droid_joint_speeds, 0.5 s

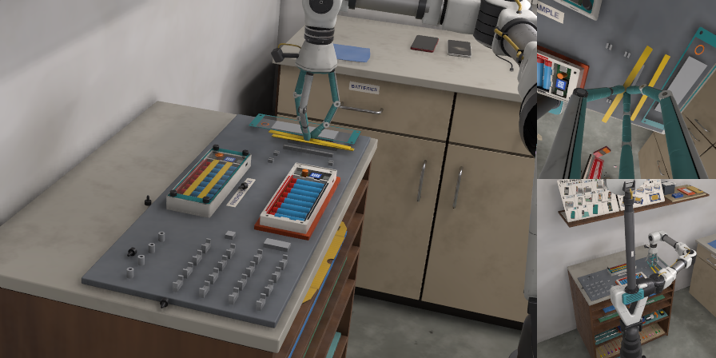R joints 107 73 -98 84 -88 93 -74, 538 -466 63, 0 0 -100, -8 -100 0, 2, tips 0 -11 199, 5 3 200, -5 3 199. Torso joints 271. Base. Camera 110 1169 757, 27 -86 -43, -94 -33 7

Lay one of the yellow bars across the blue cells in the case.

[-0.05, -0.20, 0.07, 0.46, 0.05, -0.01, 2.12, 1.00, 0.000, 0.000, 0.000, 0.000, 0.000, 0.000, 0.000, 0.000, 0.000, 0.000, 0.000, 0.000, 0.000]
